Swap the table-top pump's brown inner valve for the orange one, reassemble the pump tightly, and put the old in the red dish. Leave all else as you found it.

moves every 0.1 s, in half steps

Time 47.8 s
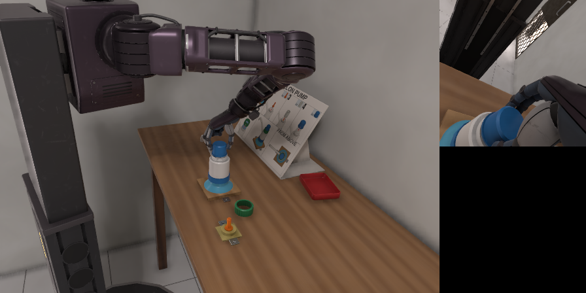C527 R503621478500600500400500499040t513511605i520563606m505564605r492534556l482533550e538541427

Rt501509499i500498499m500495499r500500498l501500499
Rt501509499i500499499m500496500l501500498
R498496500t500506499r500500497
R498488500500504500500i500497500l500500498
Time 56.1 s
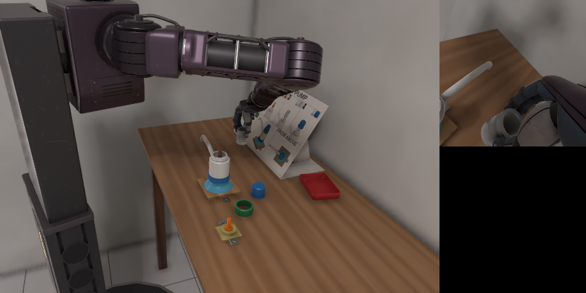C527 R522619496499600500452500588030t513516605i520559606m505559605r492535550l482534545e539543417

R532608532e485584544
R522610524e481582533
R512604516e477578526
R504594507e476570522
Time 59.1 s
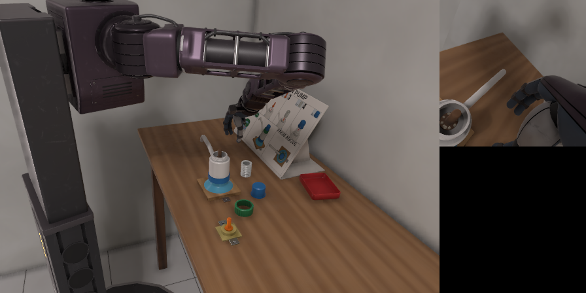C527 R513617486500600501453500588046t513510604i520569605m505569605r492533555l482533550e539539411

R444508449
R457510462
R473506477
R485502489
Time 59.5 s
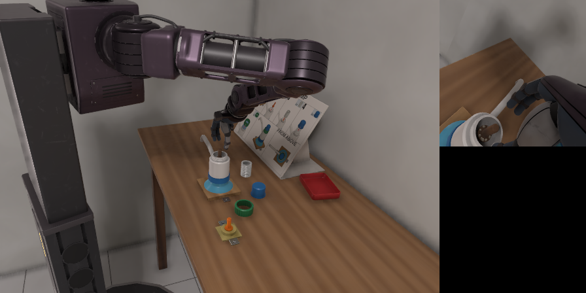C527 R504618478500600500453499588046t513510604i520569605m505569605r492533555l482533550e539542405

R493500497
hold
hold
R498504500t500512500i500488500m500488500
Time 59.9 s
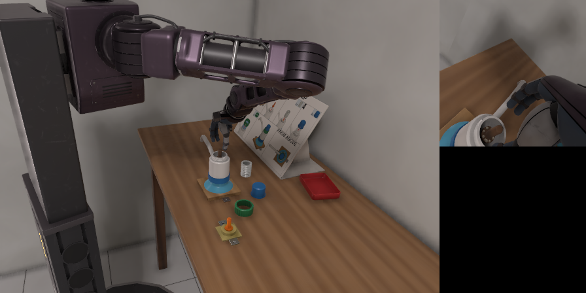C527 R504618477500600500453500588045t513510604i520568605m505568605r492533555l482533550e539542405

R498508500
R498516500500498498500t500511500i500489500m500489500
R498522500t500503499i499499500m500499499
R496526501t500501500i500498500m500498500
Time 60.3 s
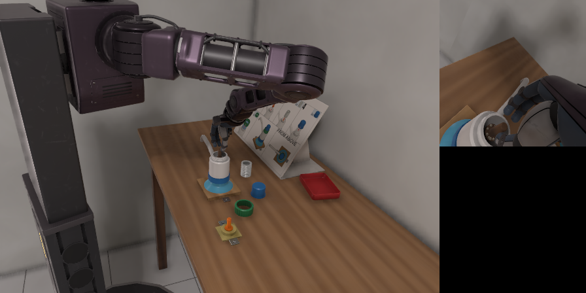C527 R504622477500600500452500588023t513522604i520557605m505557605r492533555l482533550e539544405

R498526500i500499500m500498500
R498520502t500506499i500496499m500495499r500501499l500500499
R498514502t500501500i499500500m500499500r500501501l500500501
Rt500506499i499498500m500498499r500501500l500500499
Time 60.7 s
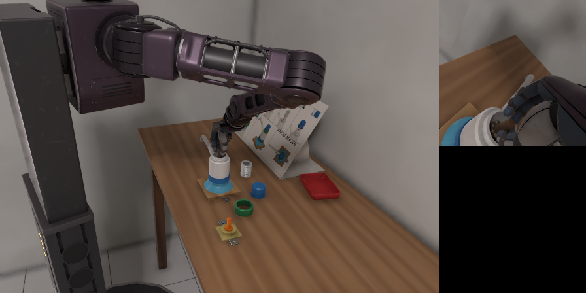C527 R504626478500600500452500588018t513524604i520555605m505554605r492534555l482533550e538547406

Rt500500501i500501500m500500501r500500501l500500501
Rt500505499i500498500m500497499r500500499l500500499
Rt500497501i501500501m500502501r500500501l500500501
hold
Rt500502501i500496500m500497501r500500501
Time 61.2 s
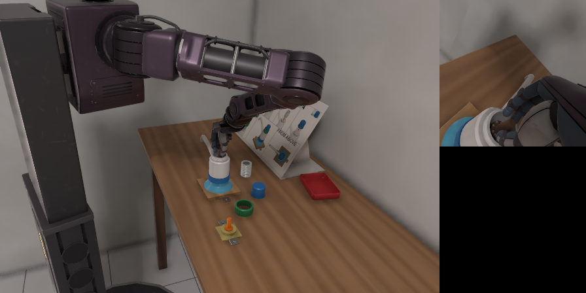C527 R504626478500600500452500588018t513524604i520555606m505555605r492534556l482533550e538547406

Ri500494500
Rt500505500i500494500m500495500
Rt500505500i500495500m500494500
Rt500505500i500494500m500495500
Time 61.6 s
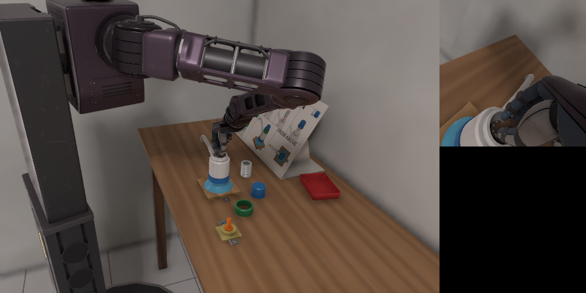C527 R504626478500600500452500588006t513529605i520548606m505548606r492534556l482533550e538547406

Rt499500500i500494500m500494500
Rt500504499i499498499m500498499
Rt501510496i499496497m500496497r500500499l500500499
Rt502517494i498495497m500495496r500500497l501500498
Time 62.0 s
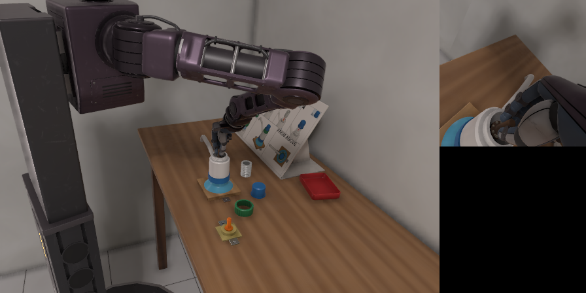C527 R504626478500600500452500588003t513530605i520546605m505546605r492534555l482533550e538547406

Rt502517493i498493497m500493496
R496498501t501515494l501500498
R496494501t501514495r500500498l501500498
R496490501r500500498
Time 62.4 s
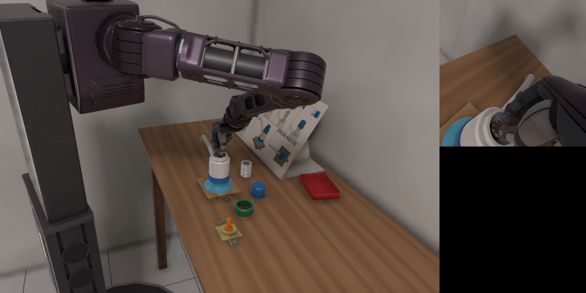C527 R504625478500600500452500588003t513531604i520547606m506547605r492534552l483533547e538547406

R498486500r500500498l500500498
R498484500
R496488499r500500498l500500498
R496492501
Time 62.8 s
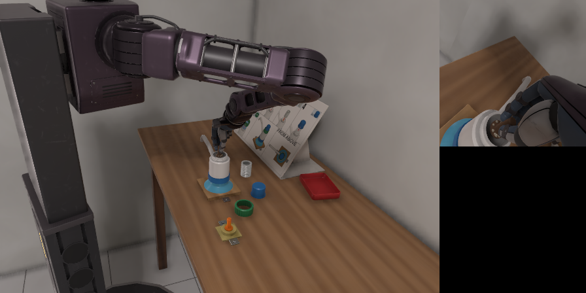C527 R503623477500600500452500588003t513532604i520547606m506547605r492534550l482533545e538545406

hold
Rr500501498l500501499
R498500500
hold
Rt501513496m499493497r499501499l500501499
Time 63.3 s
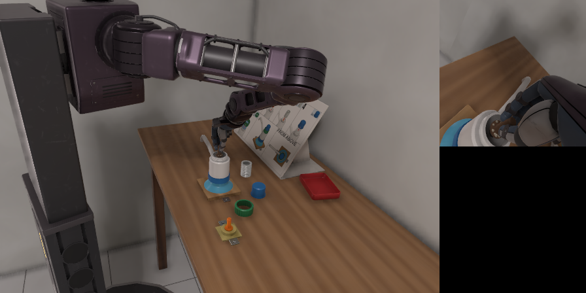C527 R503623478500600500452500588003t513532604i520547606m506547605r492535548l482534544e538545406

R498494500500504500500t501510496i499494497m499494497
R498486500500510500500t501509497i499494498m499495498
R500474500500516500500t500508497i499495498m500496498r500501499
R506464501500524500500t500507498
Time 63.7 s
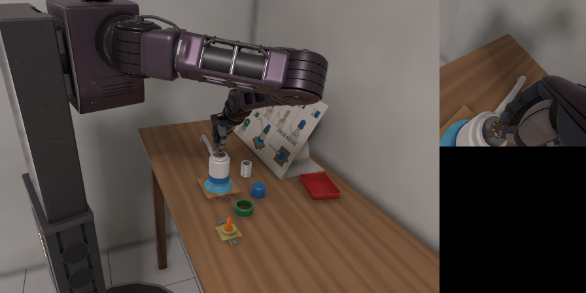C527 R504619477500600500459500591003t513531604i520547605m505546605r491536547l482535543e538545403

R523460501500530500500t500506498
R544466503500536500500r500500501
R572480503500536500500i499496499m500497499l500500501
R593494502500538500500i499497499e496482472
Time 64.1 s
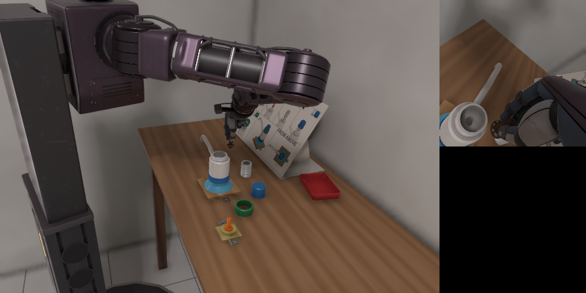C527 R514614477500600500481500598003t513531604i520547605m505547605r492536548l482535544e537544397

R608508497500538500500e494490475
R612518488500538500500t500506498e494494473
R614528477500538500500r500500501
R612534471500538498500
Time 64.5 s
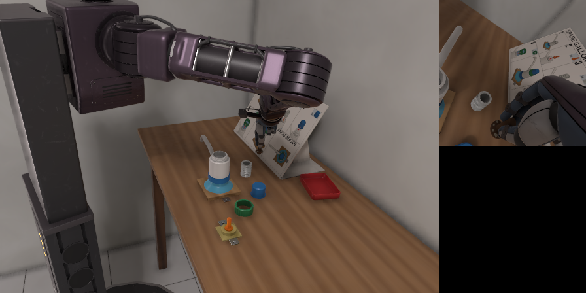C527 R536618474499600500507500600003t513531604i520547605m505547606r492536549l482535544e536543392

R607538474500538498500
R603538486500538498500
R599538505500538498500
R595538522500538498500
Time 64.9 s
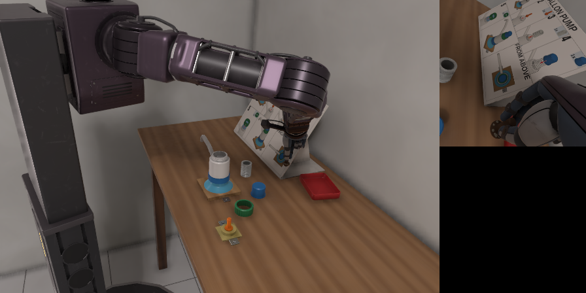C527 R556625472500600500531500595003t513531604i520547605m505547606r492536549l482535544e536546393

R590540536500538498500
R584542539500538500500
R582548529500538500500e503536569
R580550517500538498500e498538566
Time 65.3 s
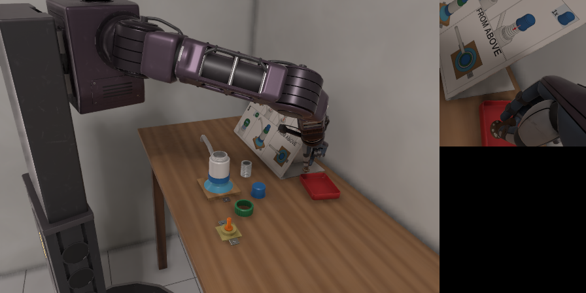C527 R574634477499600500554501584003t513531604i520547605m505547606r492536549l482535544e537553405

R571548507500534498500e494538559
R559542506500530498500
R542530505500522498500
R526520505502514498500
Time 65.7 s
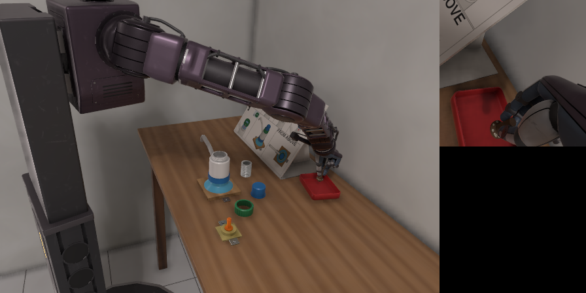C527 R585642478499600500569501573003t513531604i520547605m505547606r492536549l482535544e536560416

R513508501
hold
Rt500505499r500499500l501499501
hold
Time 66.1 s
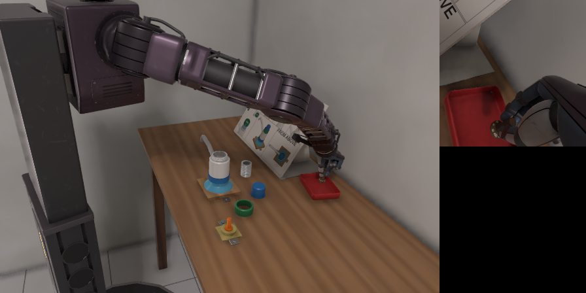C527 R586643477500600501570500572004t513530604i520547605m505546606r492535549l482534545e536561417

Rm500497498
R496506501
R494516501500500498500
R494528501501500496500
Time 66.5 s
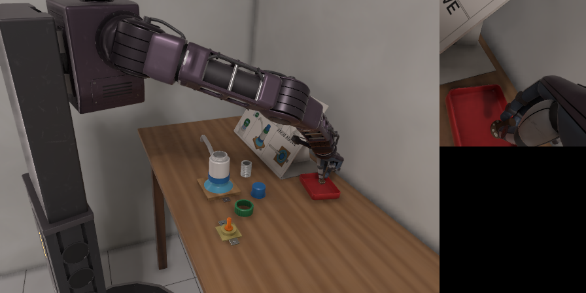C527 R586645478500600500570500572004t513530605i520547605m505546605r492535549l482534545e535562418

R494536501
R496534501501500496500
R496522501
R498510500
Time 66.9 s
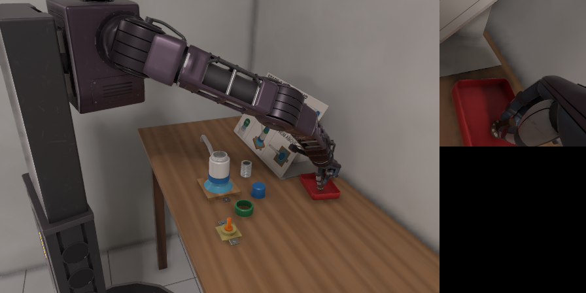C527 R586651478502600501570498572004t513530605i520547605m505546605r492535549l482534545e533567420

hold
hold
hold
Rt500503499i500498499m500499499
R496500501500498500500t500499500i500500501m500499500
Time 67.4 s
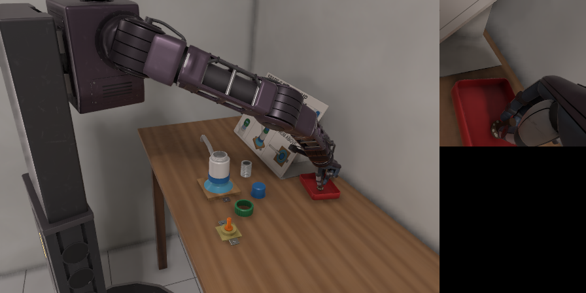C527 R586651478503600501570498572004t513530605i520547605m505547605r492535549l482534545e533567421

R496500499500496500500t500498500i500502500m500502500
Rt500496500i500504500m500504500
R498498498500496500500t500490500i500511499m500512500r500500501l500500501
R498496500500496498500t500492499m500511500r500499504l500500502
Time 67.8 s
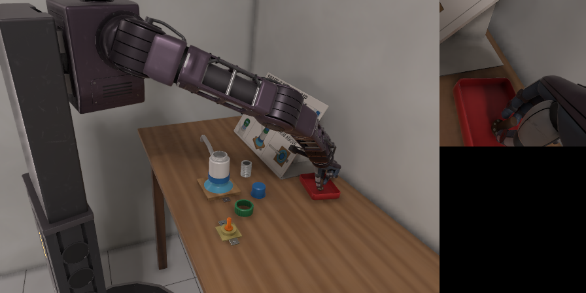C527 R586651478502600501568498574018t513523605i520554605m505554605r492535550l482534545e533567421

R498488500500494500500t500495500l500500503
R496478501500490500500m500502500r500499504
R498460500500482500500r500500502
R496444499500474500500r500500502l500500501
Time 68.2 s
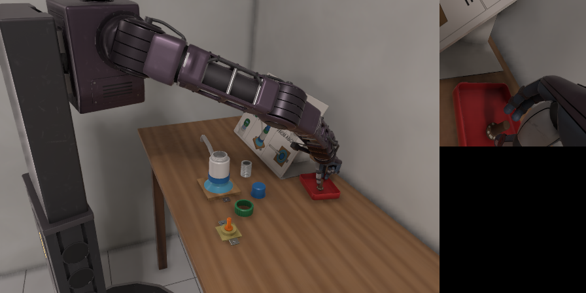C527 R586646478503600501561498579025t513520605i520559605m505558605r492534554l482534548e534565419

R492432492500466500500l500500501
R482432483500460500500
R466446467500458500500
R452464449500456502500
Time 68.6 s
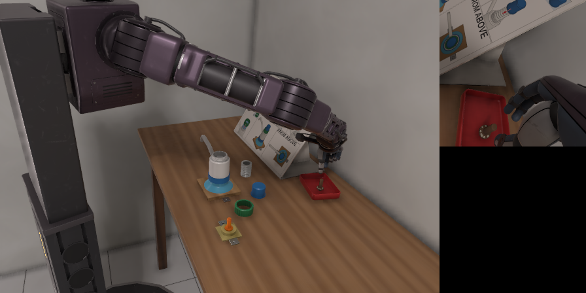C527 R582635473502600502539498592025t513520605i520559605m505558605r492534555l482534549e536560408

R438484432498456502500l500499501e489488412
R429494421498456500500e485490411
R422502415498458500500e478492411
R422504415498458502500e473494416
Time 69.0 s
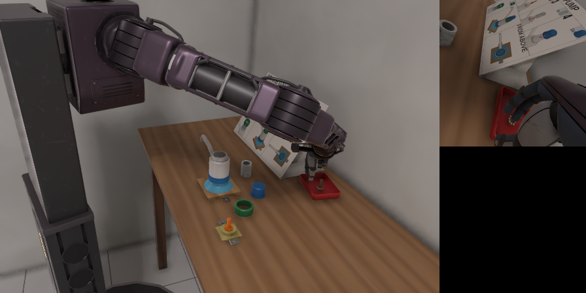C527 R568633459502600501511498599025t513520605i520559605m505558605r492534555l482533550e532558391

R420504417498456502500e471494422
R416504424500456502500e470492431
R409506432500456500500e472488439
R405506441498456500500
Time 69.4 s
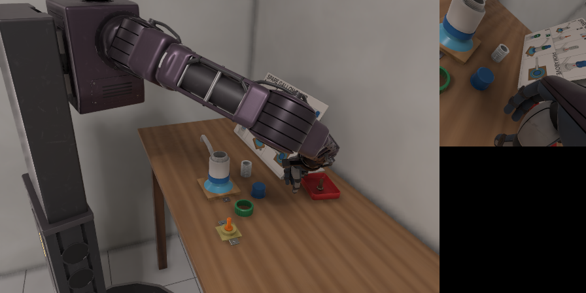C527 R552634445501600502482498598025t513520605i520559605m505558605r492534555l482533550e527556377

R398506447498456500500
R394504454498456502500
R392504456498458502500
R394506458498458500500
